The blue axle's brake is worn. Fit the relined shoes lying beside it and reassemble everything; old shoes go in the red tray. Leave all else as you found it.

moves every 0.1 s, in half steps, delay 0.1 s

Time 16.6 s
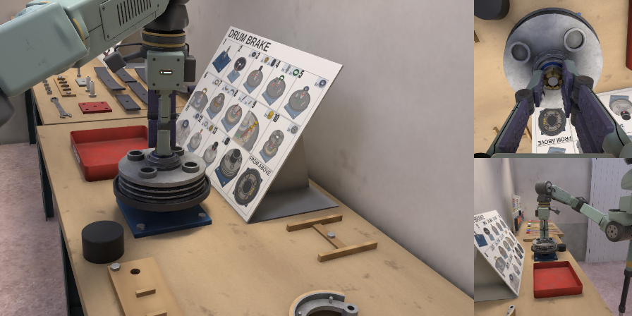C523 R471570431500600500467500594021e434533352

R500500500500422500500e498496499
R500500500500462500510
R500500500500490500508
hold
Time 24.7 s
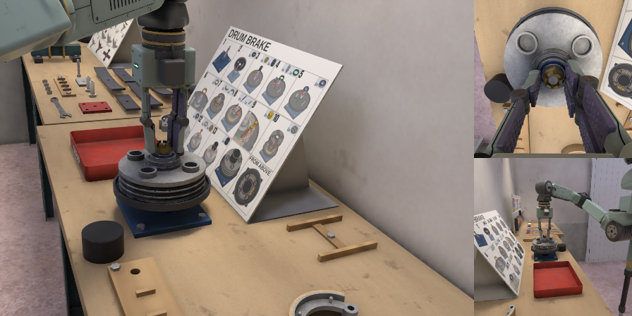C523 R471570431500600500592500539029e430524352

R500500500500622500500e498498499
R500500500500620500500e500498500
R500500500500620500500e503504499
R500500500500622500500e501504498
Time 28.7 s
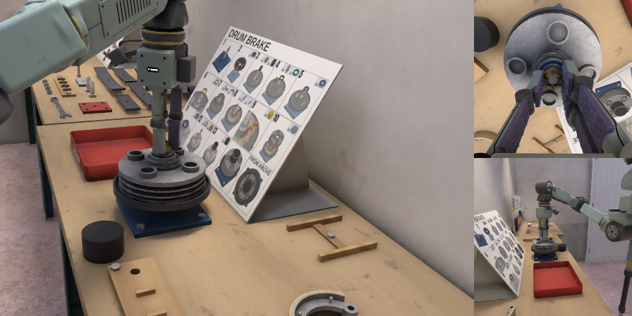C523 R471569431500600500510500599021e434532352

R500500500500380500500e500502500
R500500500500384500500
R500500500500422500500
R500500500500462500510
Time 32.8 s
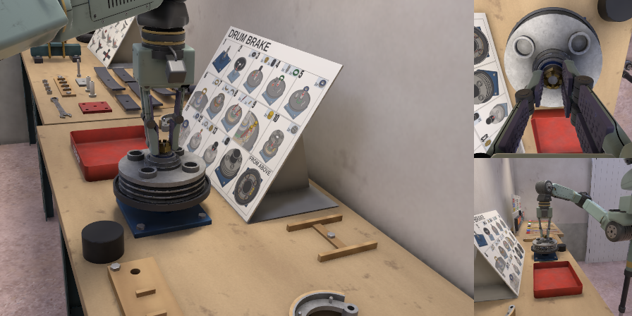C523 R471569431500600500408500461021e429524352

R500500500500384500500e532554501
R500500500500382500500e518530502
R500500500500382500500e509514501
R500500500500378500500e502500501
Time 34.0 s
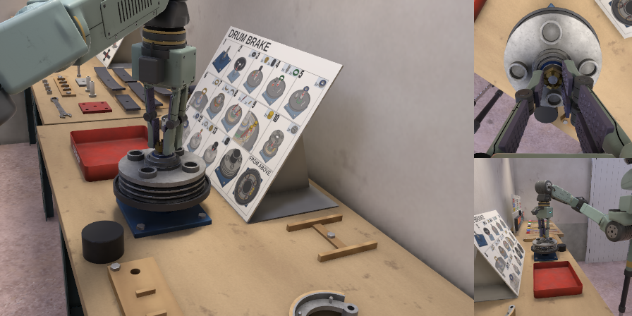C523 R471569431500600500597500474021e434532352

R498500499500378500500e501504498
R500500500500380500500e498498499
R500500500500376500500e500502500
R500500500500380500500e501504498
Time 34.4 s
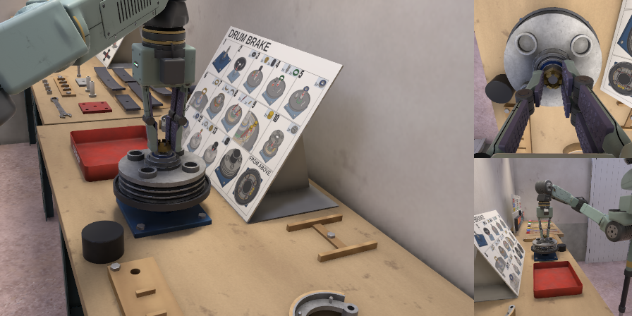C523 R471569431500600500582500557021e434532352

R500500500500382500500e499502497
R500500500500378500500e503506499
R500500500500378500500e498500499
R500500500500378500500e501504498
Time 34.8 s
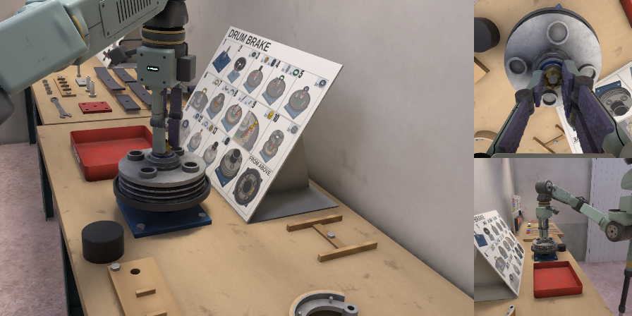C523 R471569431500600500511500599021e434532352

R500500500500378500500e499502497
R500500500500384500500
R500500500500422500500
R500500500500464500510
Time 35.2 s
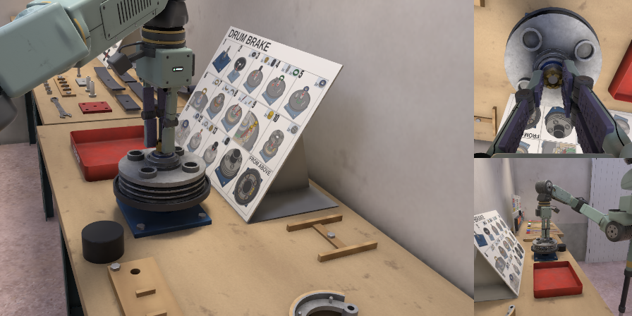C523 R471569431500600500432500573021e435534352

R500500500500490500508
hold
hold
hold
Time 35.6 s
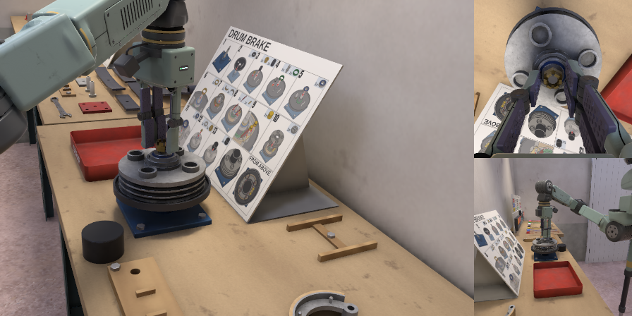C523 R471569431500600500421500561029e436536353

hold
R500500500500548500500e486476496
R500500500500596500500
R500498500500620500500e469444497
R500498500500622500500
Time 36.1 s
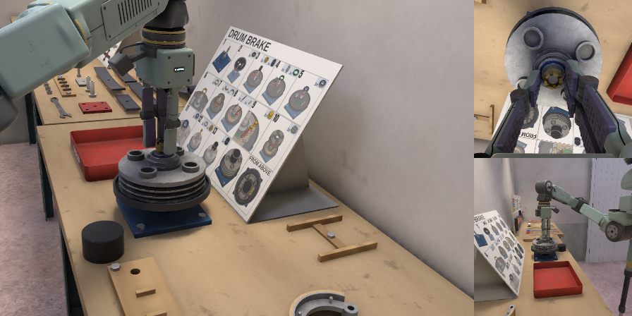C523 R471569431500600500445500583029e434532352

R501500498500624500500e478464501
R500500500500622500500e489486498
R500500500502624501500e497498498
R500500500500622500500e498498499
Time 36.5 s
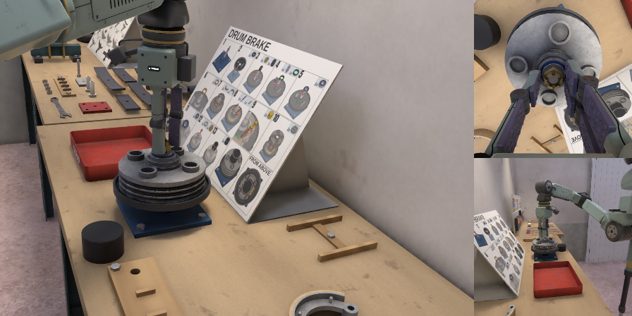C523 R471569431500600499518501598029e430524353

R500500500500624500500e498498499
R500500500500620500500e500500500
R500500500500622500500e504508498
R500500500500620500500e498498499
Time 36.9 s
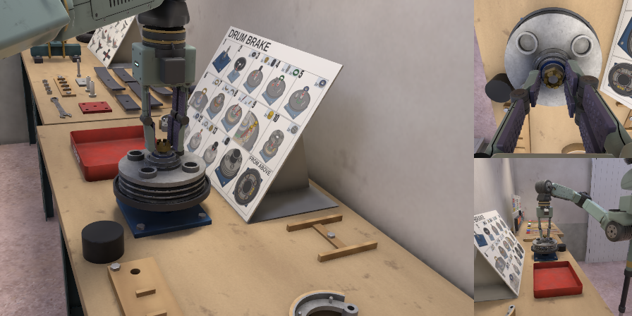C523 R471569431500600500592500539029e429523353

R500500500500620500500e497496501
R500500500500622500500e500502500
R500500500500620500500e500502500
R500500500500620500500e502502501
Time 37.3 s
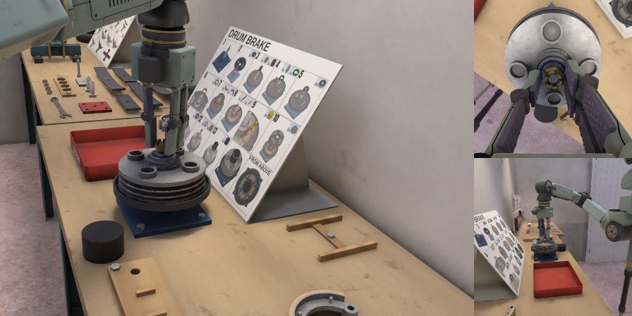C523 R471569431500600500593500464029e429524352

R500500500500622500500e500500500
R500500500500624500500e497496501
R500500500500624500500e500500500
R500500500500622500500e504506500
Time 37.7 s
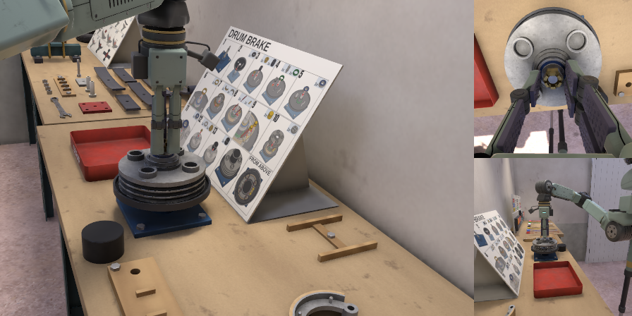C523 R471569431500600500521500402029e429523352

R500500500500624500500e503504499
R500500500500620500500e502502501
R500500500500620500500e500500500
R500500500500614500480e497496501
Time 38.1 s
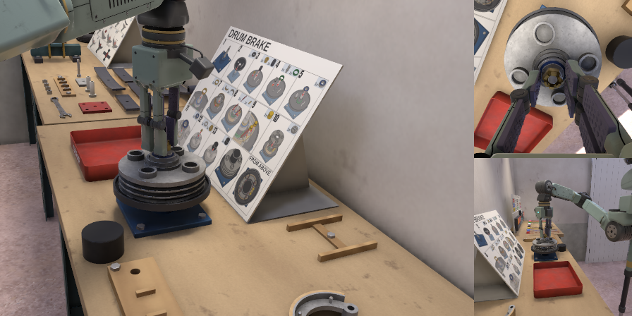C523 R471569431500600500439500421029e429524352

R500500500500572500500
R500500500500530500500
hold
hold
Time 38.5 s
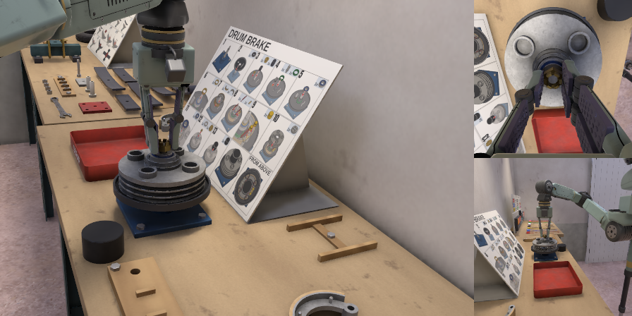C523 R471569431501600500407501464022e429523352

hold
R500500500500492500500
R500500500500452500500
R500500500500408500500e526548495
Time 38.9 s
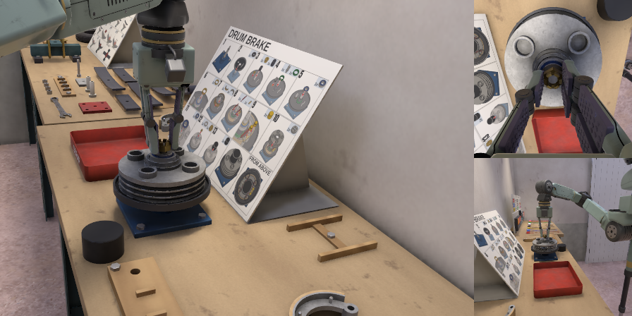C523 R471569431500600500407500462021e429523352

R500500500500384500500
R500500500500378500500e522536502
R500500500500380500500e509514501
R500500500500380500500e500500500
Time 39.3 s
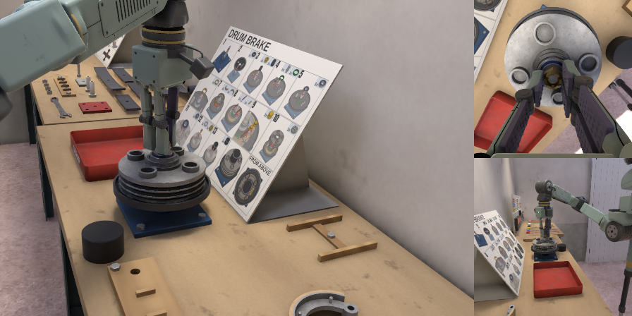C523 R471569431500600500458500409021e434532352

R500500500500380500500e497496501
R500500500500378500500e500500500
R500500500500378500500e500498500
R500500500500376500500e504506500
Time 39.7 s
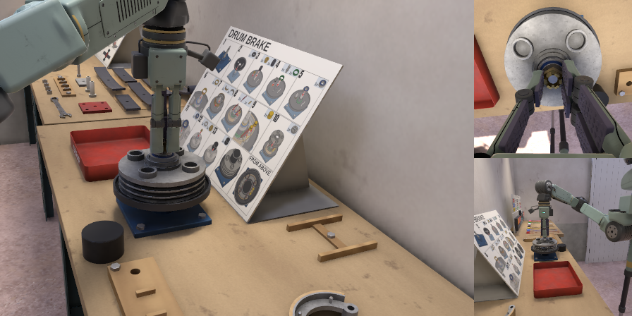C523 R471569431500600500531500405021e434532352

R500500500500380500500e500500500
R500500500500380500500e500502500
R500500500500380500500e498500499
R500500500500378500500e496492500
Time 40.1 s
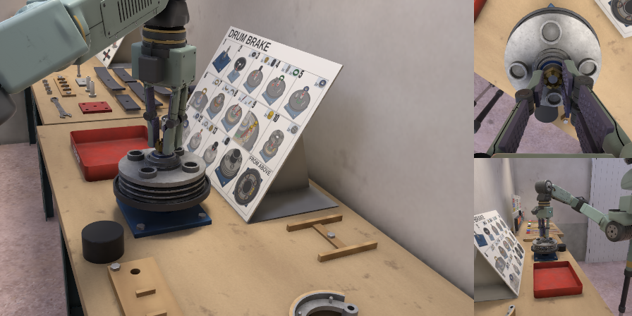C523 R471569431500600500596500473021e434532352

R500500500500378500500e500498500
R500500500500378500500e499500497
R500500500500378500500e499502497
R500500500500380500500e499504497
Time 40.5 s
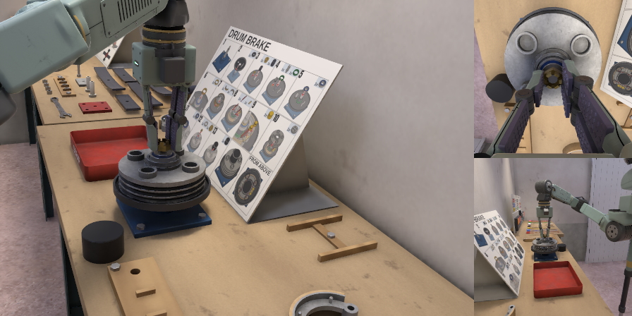C523 R471569431500600499588500547021e434532352

R500500500500380500500e498500499
R500500500500380500500e501506498
R500500500500380500500e499502497
R500500500500378500500e501504498
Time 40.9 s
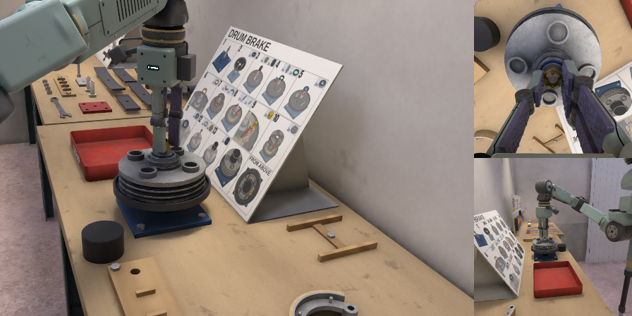C523 R471569431500600500511500599021e434532352

R500500500500378500500e499502497
R500500500500386500500
R500500500500422500500e511520502
R500500500500466500510
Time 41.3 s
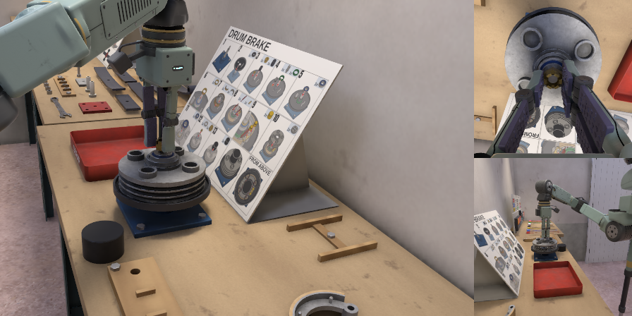C523 R471569431501600500431500573021e435534352

R500500500500490500508
hold
hold
hold
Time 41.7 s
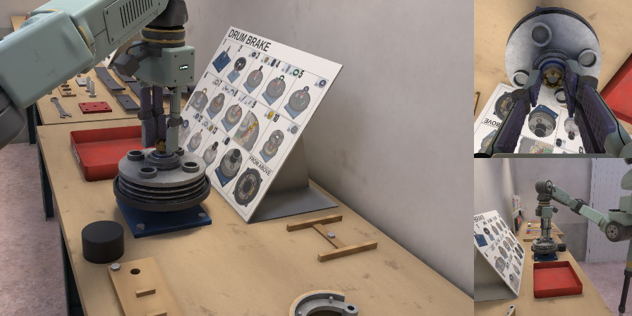C523 R471569431500600500421500561029e436535353

hold
R500500500500548500500
R500500500500598500500
R498498499500622500500e467442496
R500498500502620501500
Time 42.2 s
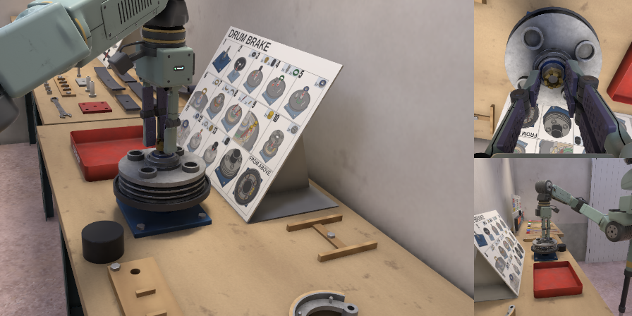C523 R471569431500600500446501584029e434532352

R500500500502622501500e478464501
R500500500500624500500e490486501
R500500500500622500500e497498501
R500500500500622500500e500500500
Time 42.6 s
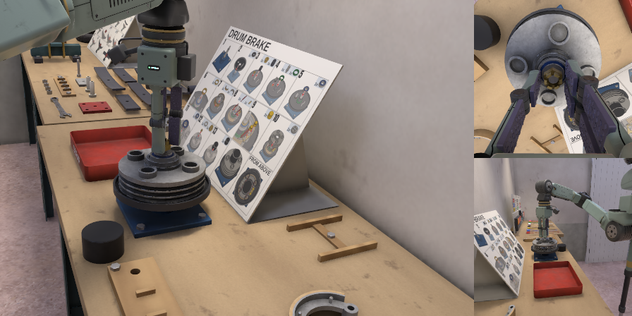C523 R471569431500600500529500596029e429524353

R500500500500620500500e498496499
R500500500500620500500e500500500
R500500500500622500500e504508498
R500500500500620500500e498498499
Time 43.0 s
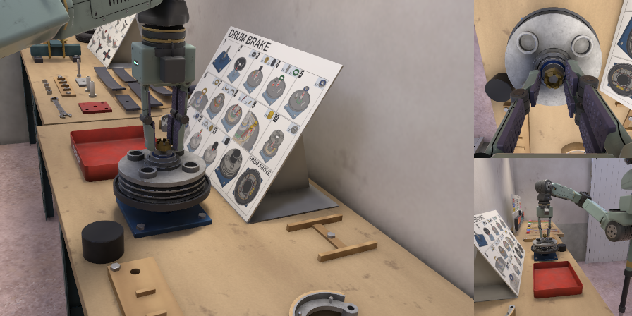C523 R471569431500600500592500539029e429523353

R500500500500622500500e498498499
R500500500500622500500e500502500
R500500500500622500500e500502500
R500500500500620500500e501502498
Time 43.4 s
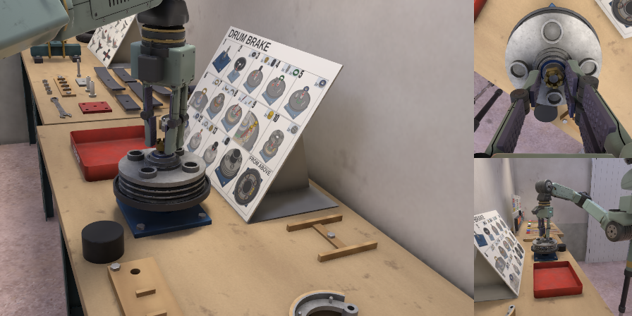C523 R471569431500600500589500454029e429524353

R500500500500624500500e500498500
R500500500500622500500e497496501
R500500500500620500500e500502500
R500500500500622500500e503506499
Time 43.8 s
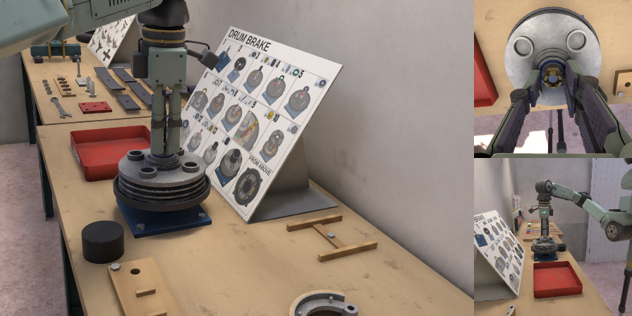C523 R471569431500600500523500403029e429523352

R500500500500624500500e501502498
R500500500500622500500e503504499
R500500500500622500500e500500500
R500500500500612500480e497496501
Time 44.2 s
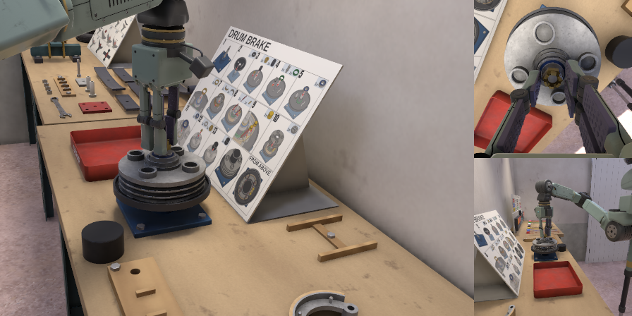C523 R471568431500600500439500421029e429524352

R500500500500574500500
hold
hold
hold
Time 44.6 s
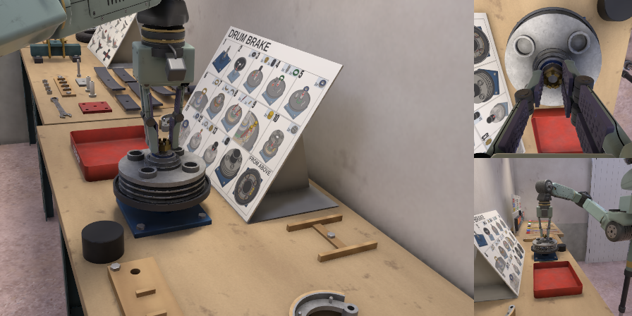C523 R471569431500600500407500463022e429523352

R500500500500500500500
R500500500500492500500
R500500500500452500500
R500500500500408500500
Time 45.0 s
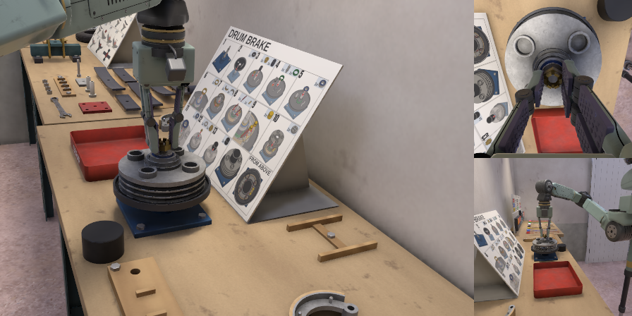C523 R471569431500600500408500461021e429523352

R500500500500384500500e533558499
R500500500500378500500e523540500
R500500500500378500500e510520499
R500500500500380500500e499496502
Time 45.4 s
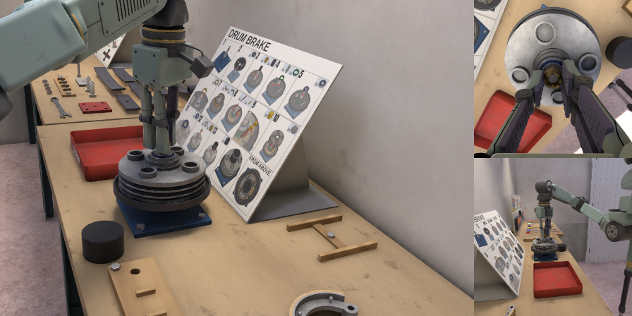C523 R471569431500600500459500409021e434532352

R500500500500380500500e497496501
R500500500500380500500e499502497
R500500500500380500500e500500500
R500500500500378500500e503506499
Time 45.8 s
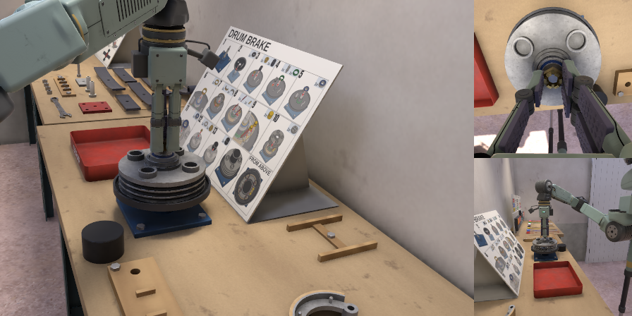C523 R471568431500600500542500409021e434532352

R500500500500378500500e500500500
R500500500500376500500e496492500
R500500500500378500500e498498499
R500500500500380500500e498498499
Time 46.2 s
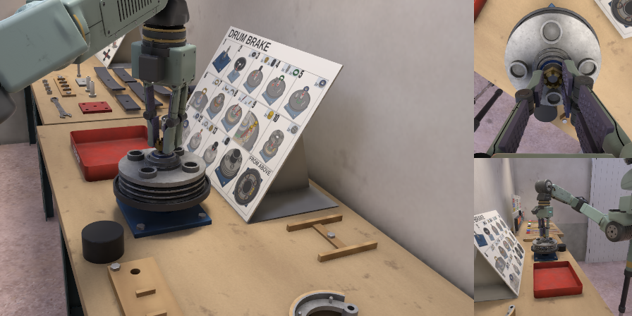C523 R471568431500600500597500474021e434531352

R500500500500378500500e503506499
R500500500500378500500e499502497
R500500500500380500500e499502497
R500500500500378500500e501504498
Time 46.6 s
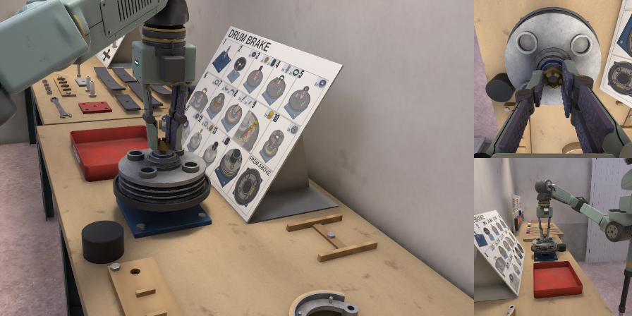C523 R471568431500600500582500557021e434532353

R500500500500378500500e498498499
R500500500500376500500e498498499
R498500499500378500500e497498498
R498500499500378500500e498498499
